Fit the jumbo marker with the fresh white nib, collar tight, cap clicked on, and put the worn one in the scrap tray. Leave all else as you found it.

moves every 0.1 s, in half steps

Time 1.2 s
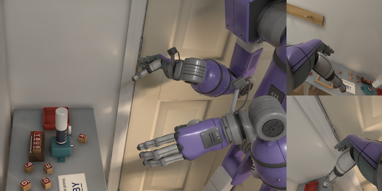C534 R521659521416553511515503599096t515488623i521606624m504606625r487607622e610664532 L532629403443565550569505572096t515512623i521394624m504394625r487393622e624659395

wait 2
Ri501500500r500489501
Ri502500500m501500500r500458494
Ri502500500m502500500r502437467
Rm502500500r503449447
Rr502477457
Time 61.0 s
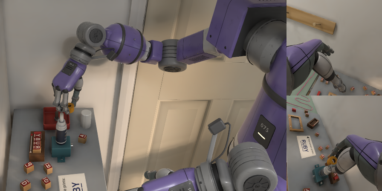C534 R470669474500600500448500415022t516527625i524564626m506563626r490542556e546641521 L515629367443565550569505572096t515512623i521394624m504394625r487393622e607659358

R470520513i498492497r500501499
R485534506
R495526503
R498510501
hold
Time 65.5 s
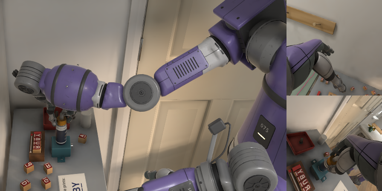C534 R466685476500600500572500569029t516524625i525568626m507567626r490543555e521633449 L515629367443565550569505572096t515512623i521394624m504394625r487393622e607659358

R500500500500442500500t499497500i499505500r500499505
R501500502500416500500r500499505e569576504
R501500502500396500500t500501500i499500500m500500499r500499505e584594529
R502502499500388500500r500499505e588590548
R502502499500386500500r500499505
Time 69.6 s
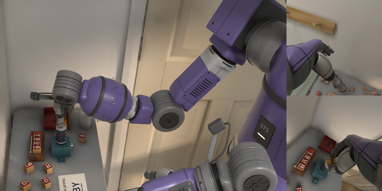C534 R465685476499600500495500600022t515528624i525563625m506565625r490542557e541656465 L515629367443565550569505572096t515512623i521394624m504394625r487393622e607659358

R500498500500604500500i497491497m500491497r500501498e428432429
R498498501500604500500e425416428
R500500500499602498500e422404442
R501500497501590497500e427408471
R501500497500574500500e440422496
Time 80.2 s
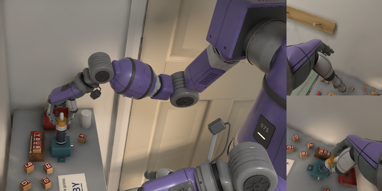C534 R466686476500600499400500510021t515528624i524564625m506564625r490541562e557659500 L515629367443565550569505572096t515512623i521394624m504394625r487393622e607659358

R499500498502612499500r500500497
R499500498502612499500
R498500497502612499500m499488496r500501497e450492406
R498500497502612499500e438478425
R499500498502614499500
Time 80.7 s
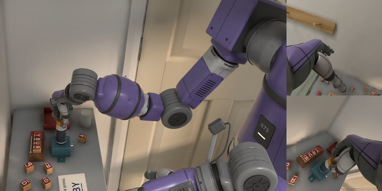C534 R466686476499600500455500589021t514527624i524563625m506564625r490541558e549661475 L515629367443565550569505572096t515512623i521394624m504394625r487393622e607659358

R499500498502614499500t503523493i498489497r500501498
R498500497499612498500
R497500499499614498500e420424422
R498500501499610498500e419408425
R499500498501608497500t508524493i499491497m500488495r500501500e417396445
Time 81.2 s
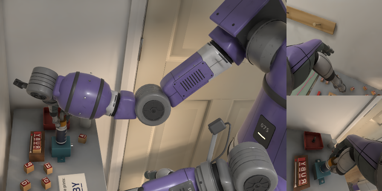C534 R465686477499600500552501585021t510527624i524561625m506565626r490542556e529644454 L515629366443565550569505572096t515512623i521394624m504394625r487393622e607659358

R501500495501596497500e423402480
R501500495499580498500t510524492i498493497m499487494e435416508
R501498495500548500500t512523493m499485494
Rt515522493i497492497
hold
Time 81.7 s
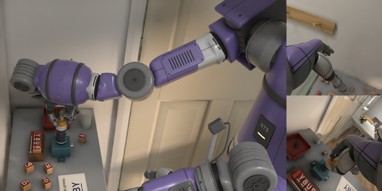C534 R465686476500600501585499552020t508529623i525563625m507566626r490543556e517628454 L515629367443565550569505572096t515512623i521394624m504394625r487393622e607659358

hold
R500500496497500499500t513517496i498492498m499488496
R500500496497496499500t504506499i499497499m500496498
R500498496498494501500t499500500i500501500m500501500
R500500496498492501500t500499500
R500500496497488499500t501498500i500502500m500501500
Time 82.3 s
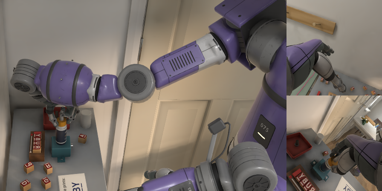C534 R465686476500600500583500556023t507528623i525565625m507568626r490543556e517629453 L515629367443565550569505572096t515512623i521394624m504394625r487393622e607659358

R501500497499480498500t501497500i499502500m500501500
R501500497500462500500t501494500i499505500m500504499r500499501
R502500499500440500500t504489501i499512500m500510499r500499505
R501500502500420500500t505485501i499519499m500514499r500497507e564572483
R501500502500408500500t505486501i499516500m499513500r500498507e577586508
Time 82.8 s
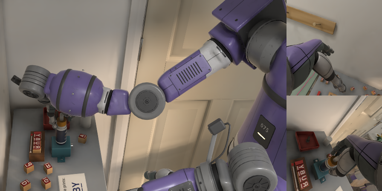C534 R465686476500600500553500585046t511517624i524578625m507578625r490542560e527639448 L515629366443565550569505572096t515512623i521394624m504394625r487393622e607659358

R500500500500404500500i499508500r500499505e579586528
R501500497500402500500t502495500e576578543
R501500497500400500500m500501500
R500500500500400500500r500500501e571554558
R499500503500402500500e561544580
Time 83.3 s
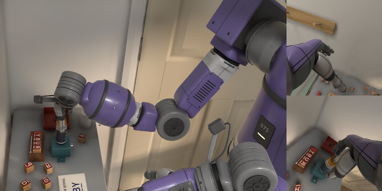C534 R465686476500600500467500595063t514508624i523586625m506586625r490540565e546658459 L515629366443565550569505572096t515512623i521394624m504394625r487393622e607659358

R499498503500402500500e547534628
R501500502500400500500e539520642
R501502502497404499500
R501500502497414499500
R499494503498430501500
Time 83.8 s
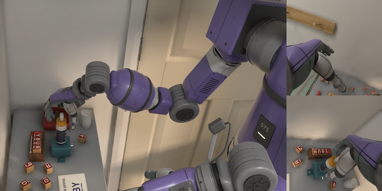C534 R466686475500600501407500536063t515508624i523586625m506586625r490540566e557663488 L515629367443565550569505572096t515512623i521394624m504394625r487393622e607659358

R498474504498458501500
R499452505e481488527
R499432505504494500500e472484519
R503424510510488501500
R511434526513482502500
